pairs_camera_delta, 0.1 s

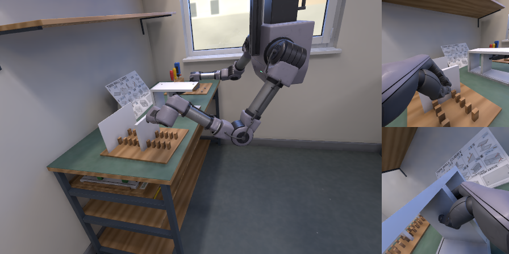R -126 -239 1523, -28 65 -71, -96 -18 22, 15, tips 15 33 124, 22 64 125, 5 62 125, -12 59 121, -30 58 109. L -148 -40 1048, 11 34 93, 80 53 -29, 0, tips 14 -38 123, 20 -48 125, 5 -50 124, -11 -51 122, -37 -88 109. Base. Camera 1417, -11 -88 -47

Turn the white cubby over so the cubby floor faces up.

R: position x=+0 y=+0 z=+0 rotation rx=+0.1 ry=+0.0 rz=+0.0 grip=+15 thumb thumb_x=-1 thumb_y=-11 thumb_z=+0 index index_x=+1 index_y=+10 index_z=+0 middle middle_x=+0 middle_y=+8 middle_z=+0 ring ring_x=-1 ring_y=+10 ring_z=+0 little little_x=-2 little_y=+8 little_z=+0 | L: position x=+0 y=+0 z=+0 thumb thumb_x=+1 thumb_y=-4 thumb_z=-1 index index_x=+0 index_y=-3 index_z=+0 middle middle_x=+0 middle_y=+1 middle_z=+0 ring ring_x=+0 ring_y=+0 ring_z=+0 little little_x=+0 little_y=+0 little_z=+0 | base forward=+0 left=+0 turn_left=+0.0
